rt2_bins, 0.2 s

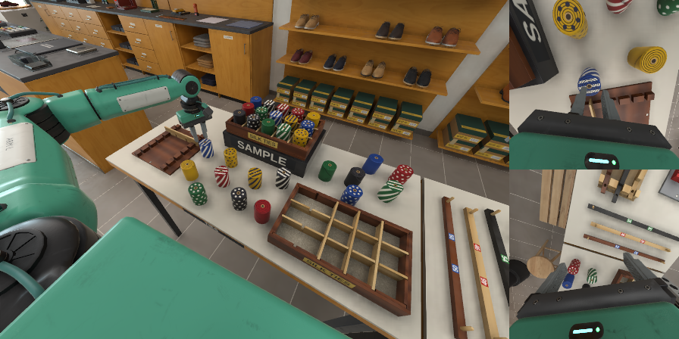R 703 -421 263, 0 1 -100, -92 -40 0, 110. L 569 488 101, 0 -1 -100, -90 44 0, 28. Base. Camera 127 35 562, 61 29 -74, 43 -90 0

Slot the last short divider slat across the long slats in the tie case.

0 128 128 128 128 128 128 0 138 171 126 128 127 153 189 128 128 128
